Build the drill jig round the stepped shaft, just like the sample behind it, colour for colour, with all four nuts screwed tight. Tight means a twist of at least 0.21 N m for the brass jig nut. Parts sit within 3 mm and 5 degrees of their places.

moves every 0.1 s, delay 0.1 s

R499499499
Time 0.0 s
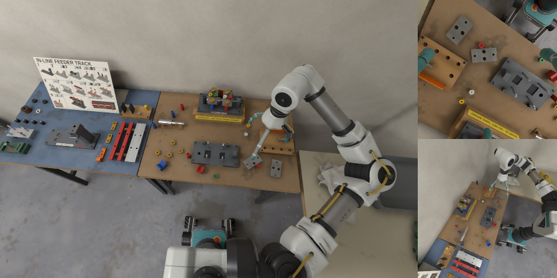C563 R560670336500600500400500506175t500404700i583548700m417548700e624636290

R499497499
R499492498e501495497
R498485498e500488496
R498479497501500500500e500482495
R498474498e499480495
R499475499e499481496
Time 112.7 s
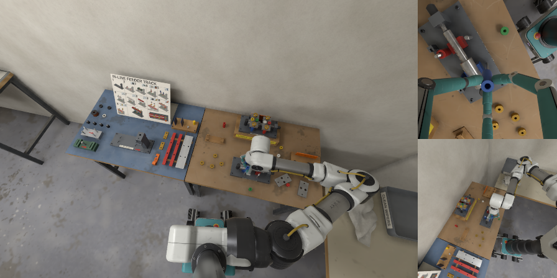C563 R558752333499600500404499471014t500486698i512507698m489506698e637668287

R499505499500500501500
R498506499
R499509499
R499516499
R499523499e499506499
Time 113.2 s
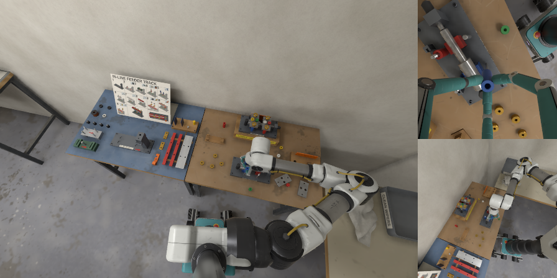C563 R559756334498600500404498471014t500486698i512507698m489506698e637670287

R499528499
R499529499
R499529499
R498528499
R499523499
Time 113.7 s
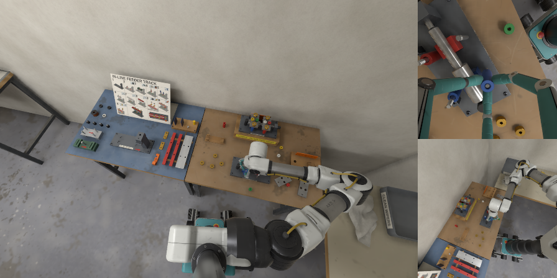C563 R558769334498600499404498471014t500486698i512507698m489506698e635675288

R499517499
R499508499
hold
Rt500512496i479490491
hold
hold
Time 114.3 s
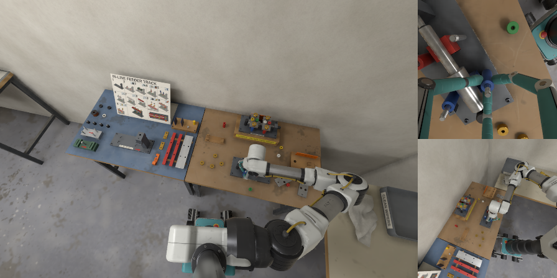C563 R559773334498600500404498471015t500485698i512507698m488507698e635677288

R499500499t500506498i489495496m510494496
Rt500501500i500499500m501500500
Rt500499500i501500500m499501500
Rt500499500i501501500m499501500
Rt500499500i501501500
hold
Rt500499500
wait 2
R499491499t500501500
R499482499
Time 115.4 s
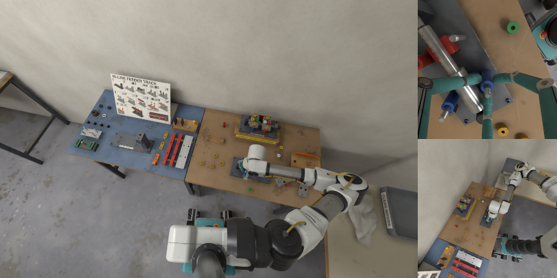C563 R558773334498600500404498471019t500483698i514508699m487508698e635677287

R499468499
R500460499500501500500
R507463501500504500500t500499500i501501500m498501500
R516473504500510500500t500498501i502501501m497502501
R536486510499521499500t500497501i502501501m497502501
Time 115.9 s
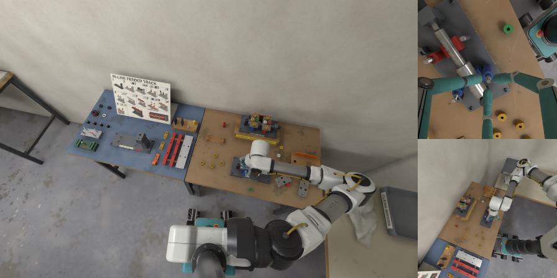C563 R561760334498600500403498476021t500483698i515509699m485508699e638671285

R553493515499532499500i502501501m498501501
R569497520500540499500
R576498521500545500500t500499500e516482464
R580499522500547500500m499500500
R581499523500548499500
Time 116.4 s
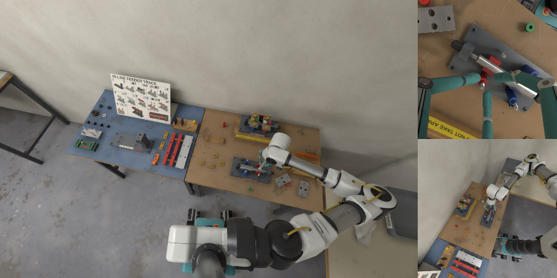C563 R589758343498600500405498532026t500480699i517510700m484509699e644664272

R581499524500548499500
R580500523500547499500
R580504523500547499500
R580510523500547499500
R581515523500548499500
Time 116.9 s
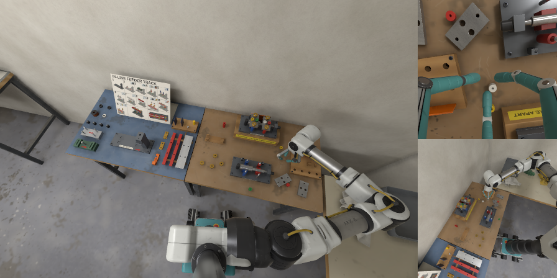C563 R624760353499600500450499586026t500480699i517510700m483510699e645663266

R580519523500548499500e494507518
R577521522500546499500e492509524
R571520520500542498500e489511528
R555516515500532498500e489512525
R537509510501522498500e491509519
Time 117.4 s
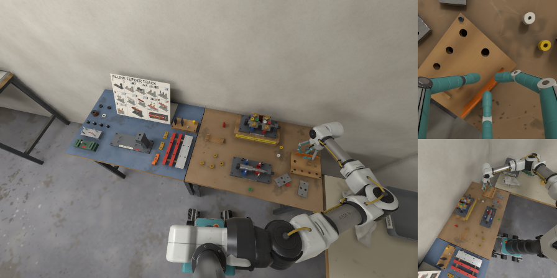C563 R656769362499600499513501599026t500480699i517510700m483510699e642666275

R519504505501512499500
hold
hold
hold
hold
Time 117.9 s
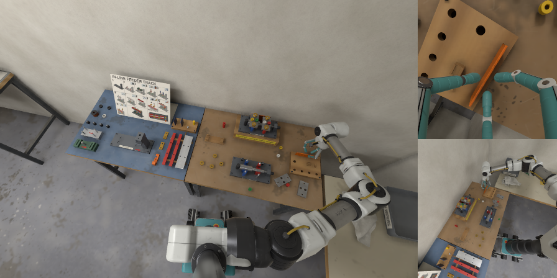C563 R661771364499600500523500597026t500480699i517510700m483510699e640668278

hold
hold
R499503499i499499500m501500500
R498507499t500504499i493496498m507497498
R498512499t500501500i498499500m502499500
R498514499500500499500t500502500i497498499m503498499
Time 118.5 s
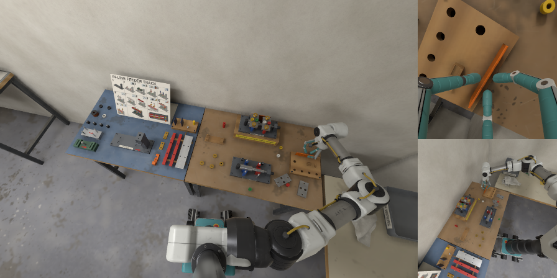C563 R661774364500600500523500597018t500483699i512507699m487508698e640669278

R499514499t500508498i490494497m510494497
R499512498t500499500i499500500m500500501
R499507499t500504499i495497499m505497499
Rt500497502i507504502m494504502
hold
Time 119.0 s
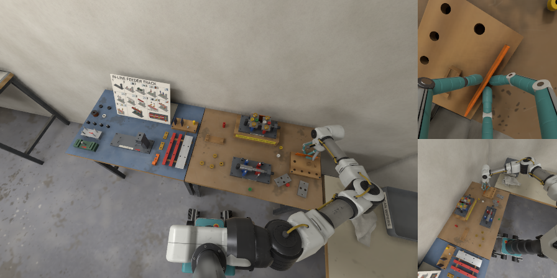C563 R661779364500600500523500597009t500486698i508505698m491505698e639671280

hold
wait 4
R498497498
hold
hold
hold
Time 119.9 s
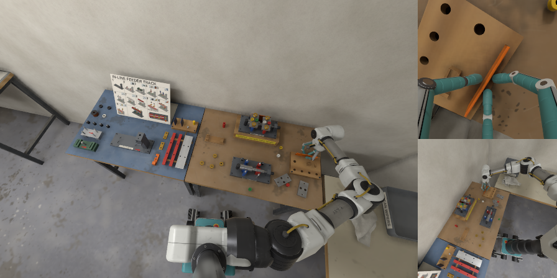C563 R661778363500600500523500597019t500484700i514508699m487508699e639671280

hold
R498499498
R497499497
hold
hold
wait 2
